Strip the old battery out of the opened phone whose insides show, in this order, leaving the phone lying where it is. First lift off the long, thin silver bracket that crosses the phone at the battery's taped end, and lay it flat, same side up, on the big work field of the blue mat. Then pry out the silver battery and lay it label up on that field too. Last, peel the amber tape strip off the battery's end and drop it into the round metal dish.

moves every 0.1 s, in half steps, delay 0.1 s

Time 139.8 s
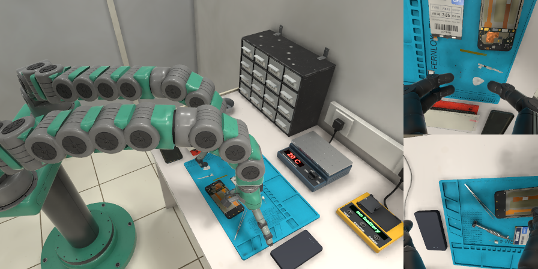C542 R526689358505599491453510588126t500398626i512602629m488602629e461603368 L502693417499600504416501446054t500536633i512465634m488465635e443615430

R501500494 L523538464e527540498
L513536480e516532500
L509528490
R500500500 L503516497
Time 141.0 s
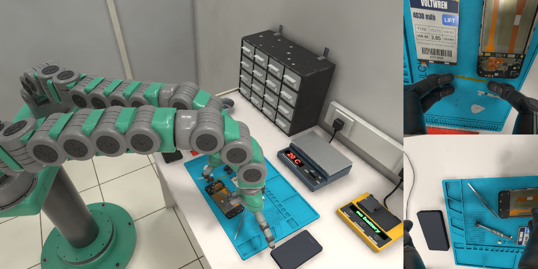C542 R526689357505599491453511588126t500398626i512602629m488602629e462603367 L506703412499600503416500445054t500536633i512465634m488465635e447625429

hold
L500504500t500500501
Li500500501
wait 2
L500510500500498500500t500495496i500506496m500505496
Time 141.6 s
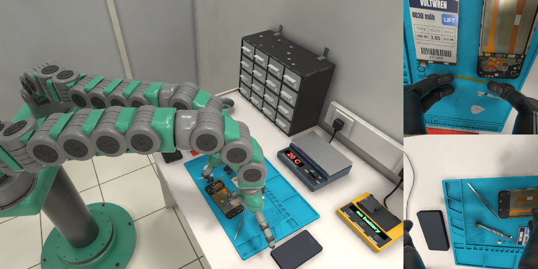C542 R526689357505599491453511588126t500398626i512602629m488602629e462603367 L506703411499600502416500445054t500536633i512465634m488465635e447624429

L500514500i500505496
L500514500500496500500i500506497
L500510502502496498500i500500499m500502499
L500508502502496500500
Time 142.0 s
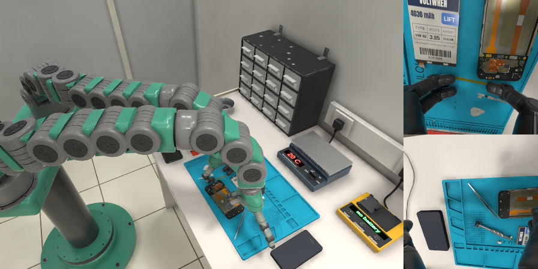C542 R526689357505599491453511588126t500398626i512602629m488602629e462603367 L506704411500600502417501444047t500533629i512468630m488470631e447624429

Lt500498501
Lt500494501i500506499m500505498
Lt500488499i500511498m500510497
Lt500485497i500514496m500512495
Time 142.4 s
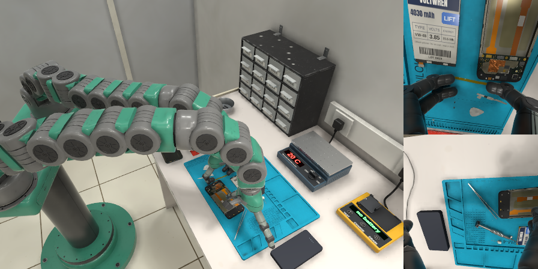C542 R526689357505599491453511588126t500398626i512602629m488602629e462603367 L506704411499600503418501443046t500533630i512467630m488472630e447625429

Lt500487498i500513497m500507498
Lt500487495i500515496m500505499
Lt500498499i500505501m500502502
Lt500503501i500500502m500499502
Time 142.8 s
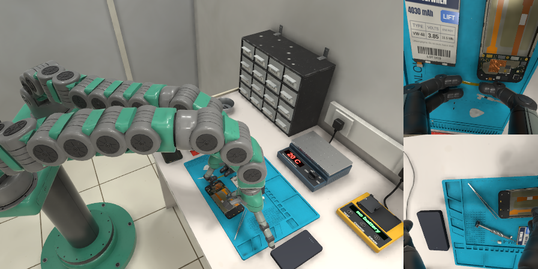C542 R526689357505599491453511588126t500398626i512602629m488602629e462603367 L506705411499600503418500443023t500521627i512480627m488482627e447626429

Li500498503m500498502
L500500500500496498500t500502502i500499503m500500502
L498500500500494498500t500503502i500498503m500499502
Lt500502502i500499502m500500501
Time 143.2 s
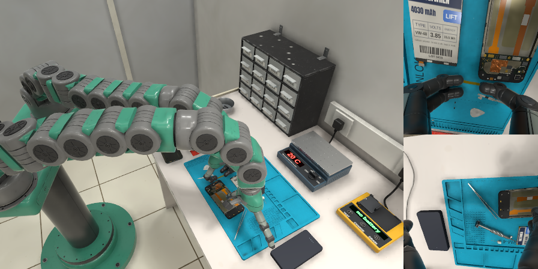C542 R526689357505599491453511588126t500398626i512602629m488602629e462603367 L506705412500600503419501442024t500522628i512481629m488481629e447626429

Lt500503501i500495501m500494500
Li500495501m500494500
hold
L498502500
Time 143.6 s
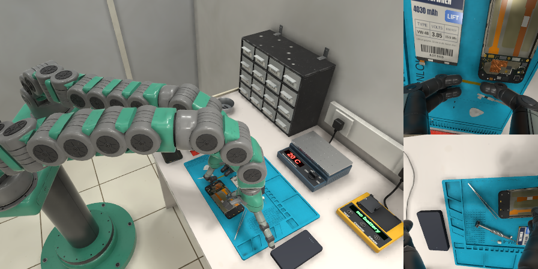C542 R526689357505599491453511588126t500398626i512602629m488602629e462603367 L506704412500600503420502441030t500524628i512478629m488476630e447624429

L500498500t500503501i500497501m500498500
L500496500500498502500t500505501i500495501m500497500
L501494504502490502500t500505501i500495501m500496501e509506506
L506494508503482503500m500497500e512508511
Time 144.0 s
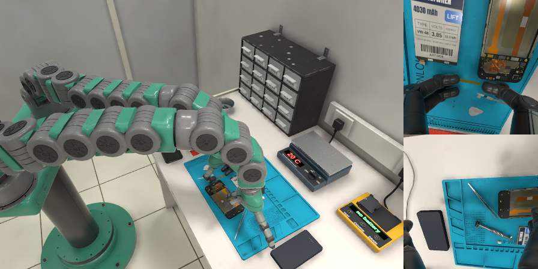C542 R526689357505599491453511588126t500398626i512602629m488602629e462603367 L506704412499600503421501439038t500528629i512474630m488473630e447625429

L507496506502486500500t500502500e512502511
Lm500499500e506494508
R500500500 L498500500i500499500
hold
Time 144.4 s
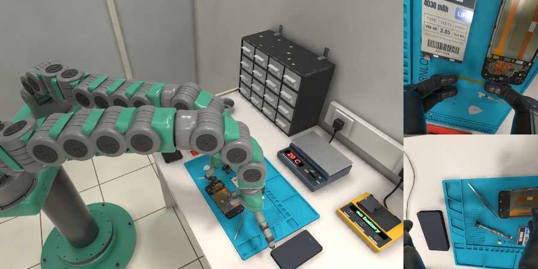C542 R526689357505599491453511588126t500398626i512602629m488602629e462603367 L506704412498600504425501434041t500530629i512472631m488472630e449625430

hold
hold
L502504500
L500506502500502500500
L500508502
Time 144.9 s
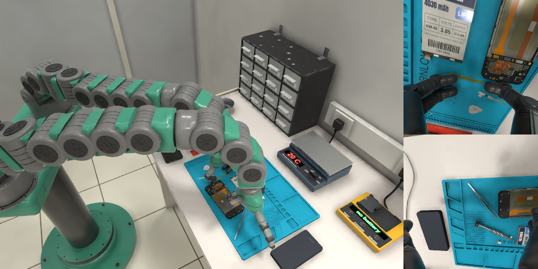C542 R526689357505599491453511588126t500398626i512602629m488602629e462603367 L506704413498600504425501434042t500530629i512471631m488471631e449625431

L500506500
hold
hold
hold
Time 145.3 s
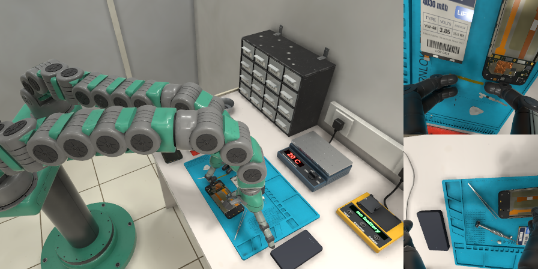C542 R526689357505599491453511588126t500398626i512602629m488602629e462603367 L506704413498600504424501435042t500530629i512472630m488471631e449625431

Lt500494500i500504501m500505500
L503504503500498500500
L505504503500494500500i500504501m500505500e507512506
L505506505502492500500t500501500i500501501m500501500e508512508
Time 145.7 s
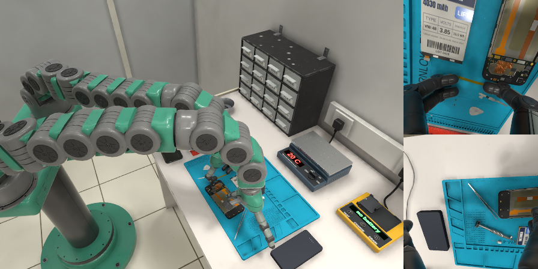C542 R526689357505599491453511588126t500398626i512602629m488602629e462603367 L507704413498600504425501434037t500528629i512474630m488474631e449625431

L505506505502494500500t500495498i500503499m500504498e508508508
L503504503500496500500t500488495i500509497m500510496e506506508
L503504503500496500500t500483493i500512495m500514494e505506505
Lt500487495i500510496m500511496
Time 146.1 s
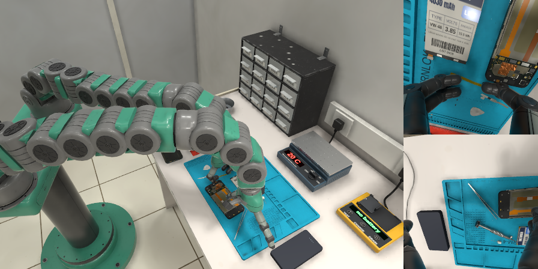C542 R526689357505599491453511588126t500398626i512602629m488602629e462603367 L507705414498600504427502431027t500523627i512479629m488479629e450626432

L500500498t500506504i500495503m500494503
hold
hold
Lt500507503i500495503
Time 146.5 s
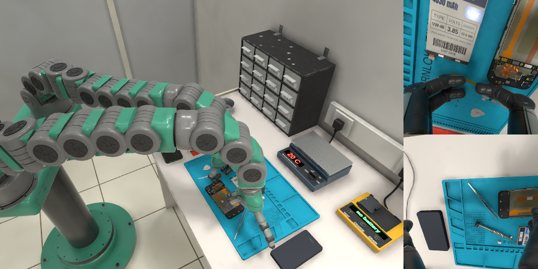C542 R526689357505599491453511588126t500398626i512602629m488602629e462603367 L508705414498600504428502430021t500519627i512481629m488481629e451627433

Lt500505503i500496502
L500500500
Li500496502
hold
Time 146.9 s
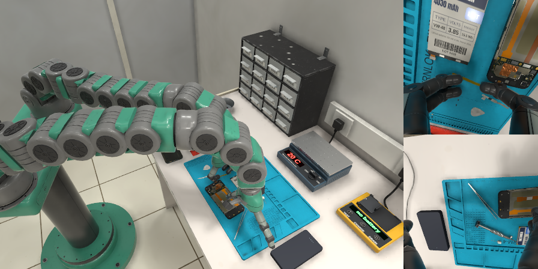C542 R526689357505599491453511588126t500398626i512602629m488602629e462603367 L508704414498600504428502430029t500524629i512478630m488478630e451627433

hold
hold
Li500499501
Lt500501501
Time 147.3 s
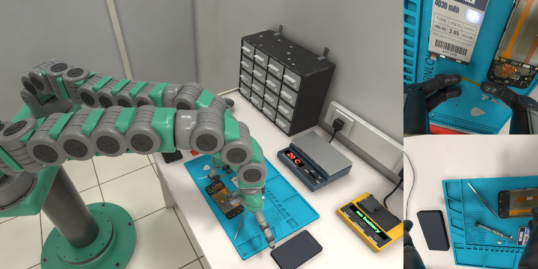C542 R526689357505599491453511588126t500398626i512602629m488602629e462603367 L508704414499600504428502430030t500524630i512477631m488478630e451627433

Li500500501
L498500502
L498496502t500500501
L498492500
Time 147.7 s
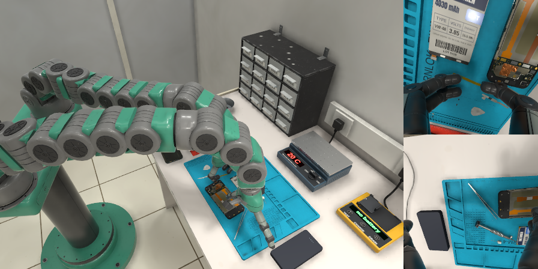C542 R526689357505599491453511588126t500398626i512602629m488602629e462603367 L508704414498600504428502430030t500525630i512477632m488478630e451627433

L498486500t500499499i500501499
L500490500500488500500t500499499
L500494500500474500500t500499499e500494502
L500502498498464498500e503490507
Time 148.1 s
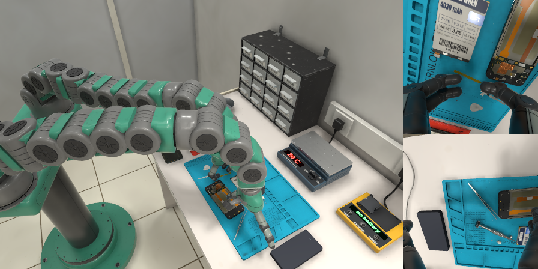C542 R526689357505599491453511588126t500398626i512602629m488602629e462603367 L508702414498600504432502427029t500524630i512477631m488478630e451626433

L500498498498462498500e501488506
L500502502498462500500
L500502500498462500500
L500502500500462498500
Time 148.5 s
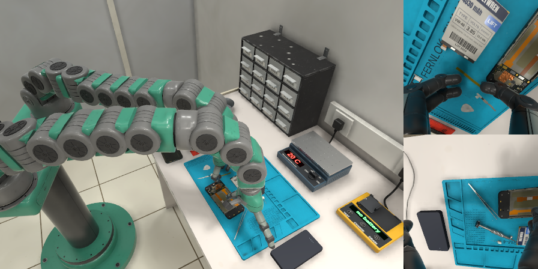C542 R526689357505599491453511588126t500398626i512602629m488602629e461603367 L508702413498600503454501411029t500524630i512478631m488478630e451625434

L500500498500462498500
L500500498500464498500
L502500502498462500500e500496502
L498502498498464500500e501484506
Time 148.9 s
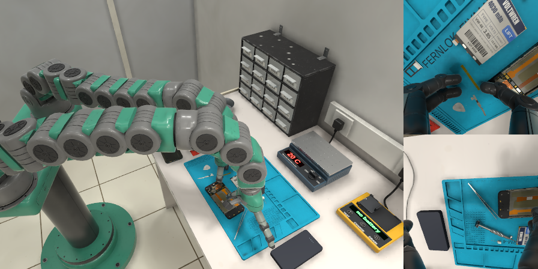C542 R526689357505599491453511588126t500398626i512602629m488602629e462603367 L508702413499600502479502402029t500524630i512478631m488478630e450625433

L500500500500462500500e503484507
L500500498500462498500e498494500
R500500500 L502500500498462498500
L500502500498464498500
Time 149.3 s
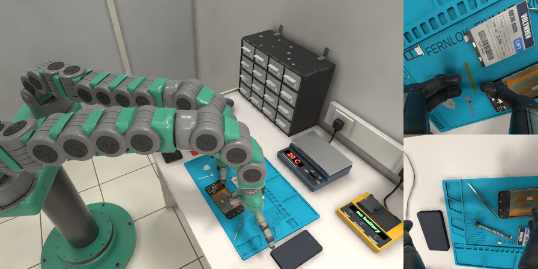C542 R526689357505599491453511588126t500398626i512602629m488602629e461603367 L508702413499600501509501400029t500524630i512478631m488478630e450623433

R500500500 L498502498500464500500
L498502500500462500500
R500500500 L500502500500464498500
L500500498498476498500
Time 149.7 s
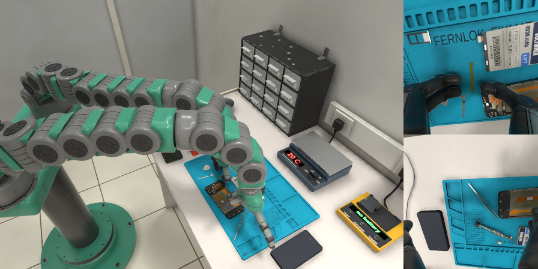C542 R526689357505599491453511588126t500398626i512602629m488602629e462603367 L508702413500600500535500406029t500524630i512478631m488478630e449623432

L500502500500490500500
L500500502
hold
Lt500498500i500502500m500501501
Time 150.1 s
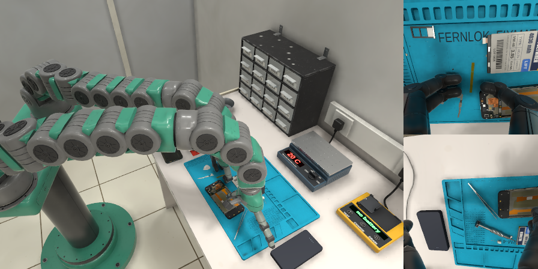C542 R526689357505599491453511588126t500398626i512602629m488602629e462603367 L508702413500600500539500408029t500524630i512478631m488478630e449624432

L500504500t500495500i500505500m500504501
L500508500500502500500m500505500
L500510500500504500500t500496500i500505500m500505500
L500508500t500497500i500504500m500504500
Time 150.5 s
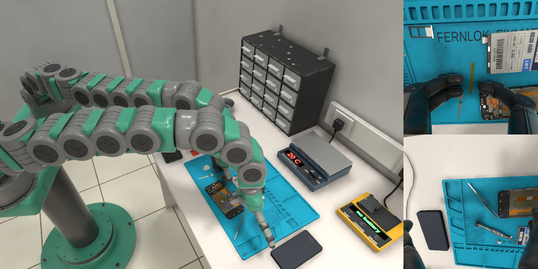C542 R526689357505599491453511588126t500398626i512602629m488602629e462603367 L508703413500600500538500407021t500519630i512482631m488482631e449624432

L500508500
L500508500t500501499m500501499
Lt500497498i500503498m500504498
Lt500494496i500506497m500506497
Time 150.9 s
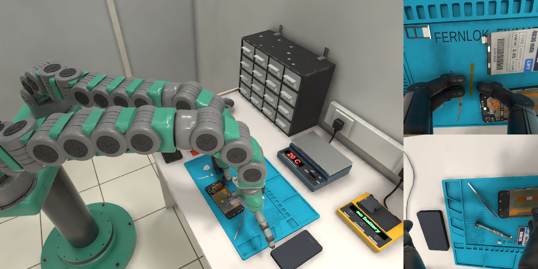C542 R526689357505599491453511588126t500398626i512602629m488602629e462603367 L508704413500600500537500407016t500518629i512485630m488485630e449624432

Lt500493497m500507498
hold
Lt500503503i500496503m500496503
Lm500493503
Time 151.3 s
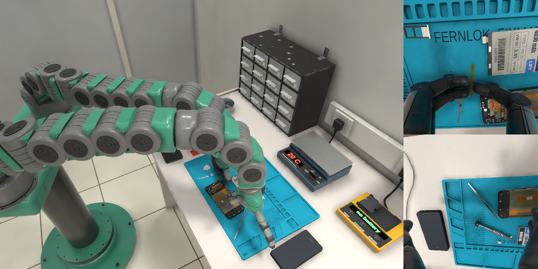C542 R526689357505599491453511588126t500398626i512602629m488602629e462603367 L508705413500600500537500407004t500511626i512490628m488491628e449625432

L500504500i500494503m500492504
Lt500503502m500493503
Lt500503502i500495502m500494503
L500500500i500495502
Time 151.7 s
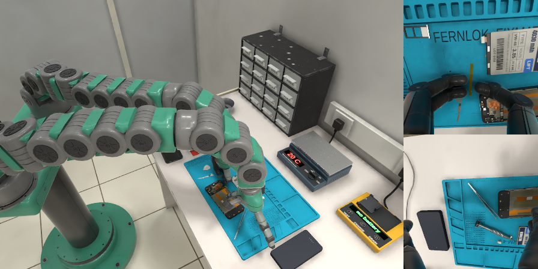C542 R526689357505599491453511588126t500398626i512602629m488602629e462603367 L508705412500600500537500407010t500514628i512487629m488487629e449625432

Li500495503m500494504
Lt500503502
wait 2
L502504502t500495500i500505500m500504500
L502506502m500505500
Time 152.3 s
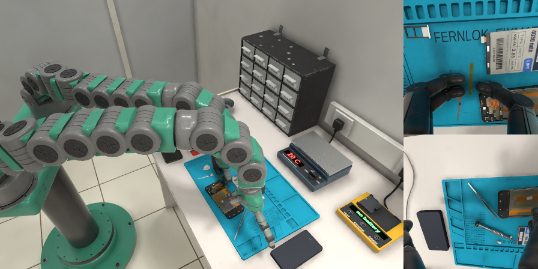C542 R526689357505599491453511588126t500398626i512602629m488602629e462603367 L508704412500600500537500407016t500517630i512484631m488484631e449625432

Li500506500m500506500
Lt500496500i500505500m500505500
Lt500497500i500505500m500505500
Lt500497500i500505500m500505500
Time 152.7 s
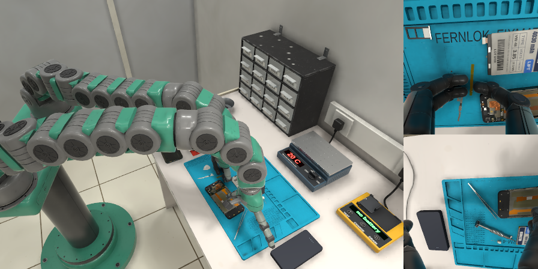C542 R526689357505599491453511588126t500398626i512602629m488602629e462603367 L508704413500600500537500407006t500512629i512488631m488488631e449625432

Lt500497500i500505500m500505500
Lt500497500i500505500m500505500
Lt500496500
Lt500500499i500501500m500501500
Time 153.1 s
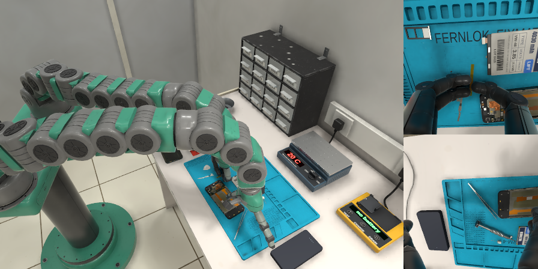C542 R526689357505599491453511588126t500398626i512602629m488602629e462603367 L508704413500600500537500407000t500509629i512494630m488494630e449625432

Lt500498499i500502499m500502499
Lt500498498
hold
Lm500502499
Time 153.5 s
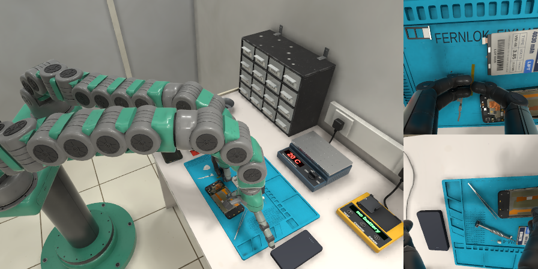C542 R526689357505599491453511588126t500398626i512602629m488602629e462603367 L508704413500600500537500407000t500509629i512494630m488494630e449625432

Li500502499
hold
hold
L500502498
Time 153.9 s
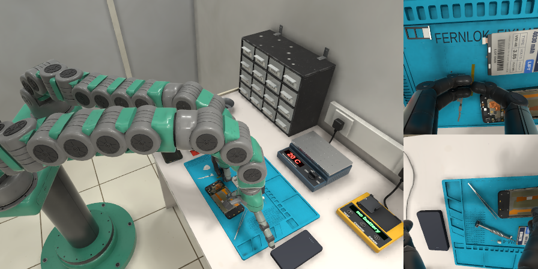C542 R526689357505599491453511588126t500398626i512602629m488602629e462603367 L508704413500600500537500407000t500509629i512494630m488494630e449625432

L500500498
L500496498
L500494498
L500490500
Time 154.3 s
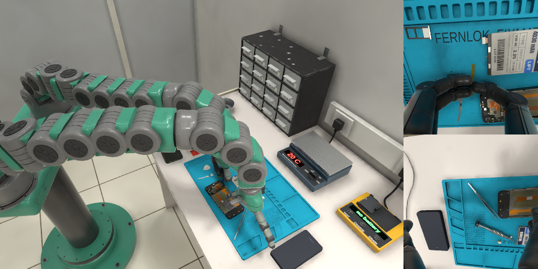C542 R526689357505599491453511588126t500398626i512602629m488602629e462603367 L508704413500600500537500407000t500509629i512494630m488494630e449625432

L500488500
hold
hold
hold
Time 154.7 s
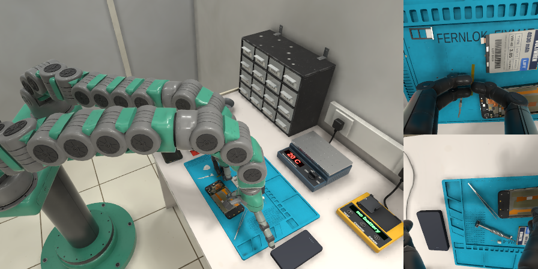C542 R526689357505599491453511588126t500398626i512602629m488602629e462603367 L508702413500600500537500407000t500509629i512494630m488494630e449624432

L501488506
L501472515
L502456525
L500448535
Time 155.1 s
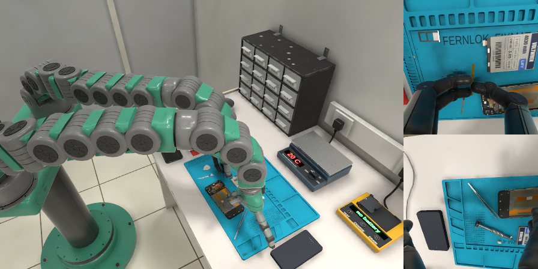C542 R526689357505599491453511588126t500398626i512602629m488602629e462603367 L508699415500600500537500407000t500509629i512494630m488494630e449621433

L501446551
L501450566500500500500
L504466581
L505478587
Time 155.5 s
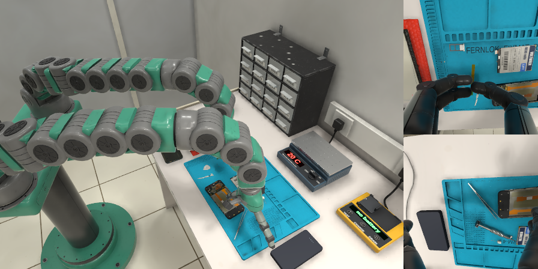C542 R526689357505599491453511588126t500398626i512602629m488602629e462603367 L509689426500600500537500407000t500508629i512494630m488495630e448609440

L506492592
L504496591
L504498589
L504502591
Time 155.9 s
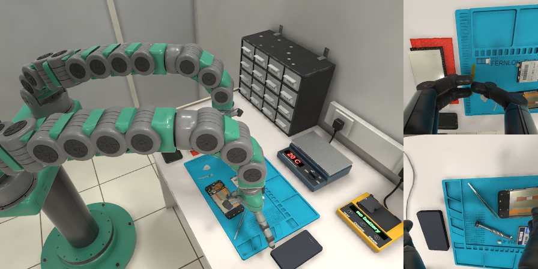C542 R526689357505599491453511588126t500398626i512602629m488602629e462603367 L510687444500600500537500407000t500508629i512495630m488495630e449602452

L502502591
L502500589
L504498591
L504498591
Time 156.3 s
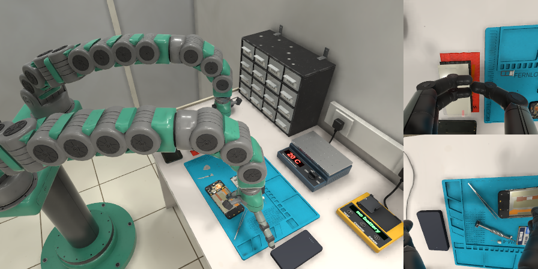C542 R526689357505599491453511588126t500398626i512602629m488602629e462603367 L510687465500600500537500407000t500508629i512495630m488495630e450599467

L504498591
L504500589
L504500591
L504500591
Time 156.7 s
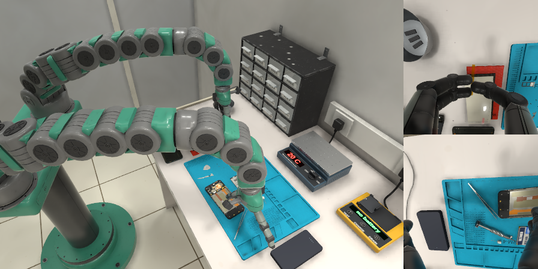C542 R526689357505599491453511588126t500398626i512602629m488602629e462603367 L511687484500600500537500407000t500508629i512495630m488495630e451599479

L504500591
L504502589
L503508585
L503516577
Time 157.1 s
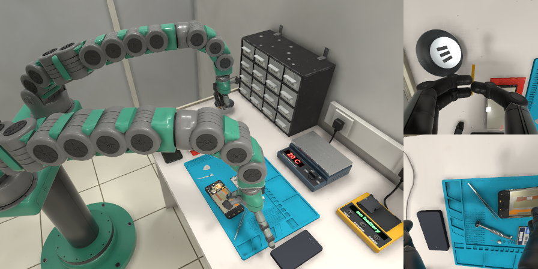C542 R526689357505599491453511588126t500398626i512602629m488602629e462603367 L512687502500600500537500407000t500508629i512495630m488495630e452602491

L503522566
L502522554
L501518541
L502514529
